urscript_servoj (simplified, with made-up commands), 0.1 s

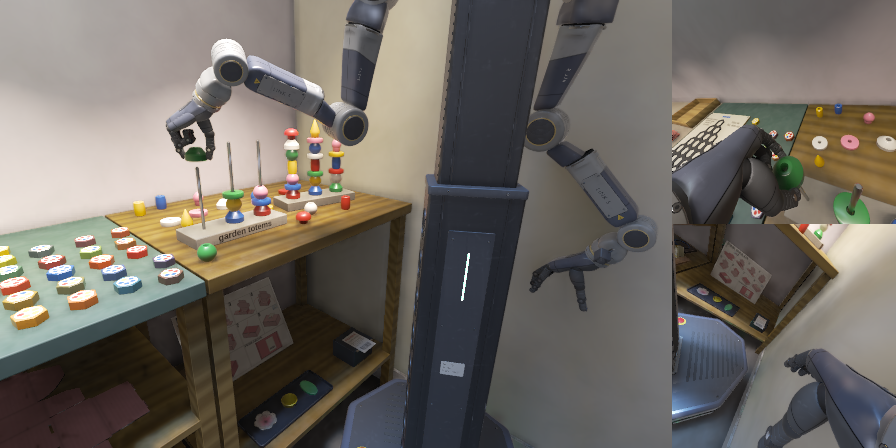R joints -7 7 126 46 3 -78 -168, 103 -289 706, 0 0 -100, 65 76 0, 96, tips 15 -12 123, 21 106 124, 4 106 125, -13 107 122, -28 104 102. L joints 89 16 42 98 23 -83 -24, -42 608 1059, 30 9 -95, 18 -98 -4, 29, tips 15 -16 124, 15 -74 125, 7 -45 63, -11 -42 56, -22 -42 51. Torso joints 799. Base. Camera -792 128 1172, 93 18 -32, 19 -98 1
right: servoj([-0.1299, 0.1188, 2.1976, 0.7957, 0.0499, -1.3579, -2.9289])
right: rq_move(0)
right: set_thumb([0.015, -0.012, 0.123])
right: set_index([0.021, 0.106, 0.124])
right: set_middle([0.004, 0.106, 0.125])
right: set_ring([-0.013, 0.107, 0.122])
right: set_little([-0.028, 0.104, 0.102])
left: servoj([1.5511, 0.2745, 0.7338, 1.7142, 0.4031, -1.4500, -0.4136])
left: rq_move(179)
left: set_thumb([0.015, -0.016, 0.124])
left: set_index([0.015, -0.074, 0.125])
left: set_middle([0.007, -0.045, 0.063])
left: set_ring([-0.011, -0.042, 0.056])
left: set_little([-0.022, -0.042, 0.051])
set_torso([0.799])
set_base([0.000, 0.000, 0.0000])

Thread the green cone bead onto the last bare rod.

left: servoj([1.5483, 0.2721, 0.7331, 1.6814, 0.4020, -1.4240, -0.4202])
left: rq_move(219)
left: set_thumb([0.016, -0.034, 0.121])
left: set_index([0.017, -0.056, 0.121])
left: set_ring([-0.011, -0.043, 0.055])
set_base([0.000, 0.000, 0.0002])
